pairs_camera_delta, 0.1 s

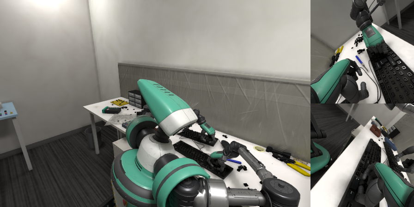R 360 390 963, 5 94 34, -63 -23 74, 10, tips 18 29 106, 18 64 108, 6 43 67, -10 42 59, -22 41 54. L 356 269 1099, 2 95 32, -76 -20 62, 10, tips 18 -30 106, 18 -65 107, 6 -44 74, -10 -40 66, -21 -39 59. Base. Camera 702, -1 -94 -33

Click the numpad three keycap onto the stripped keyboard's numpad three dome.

R: position x=+0 y=-3 z=-1 grip=+1 thumb thumb_x=+0 thumb_y=+0 thumb_z=+0 index index_x=+0 index_y=+0 index_z=+0 middle middle_x=+0 middle_y=+0 middle_z=+0 ring ring_x=+0 ring_y=-1 ring_z=+1 little little_x=+0 little_y=-1 little_z=+1 | L: grip=+1 thumb thumb_x=+0 thumb_y=+0 thumb_z=+0 index index_x=+0 index_y=+1 index_z=+0 middle middle_x=+0 middle_y=+0 middle_z=+0 ring ring_x=+0 ring_y=+0 ring_z=-1 little little_x=+0 little_y=+0 little_z=+0 | base forward=+0 left=+0 turn_left=+0.0
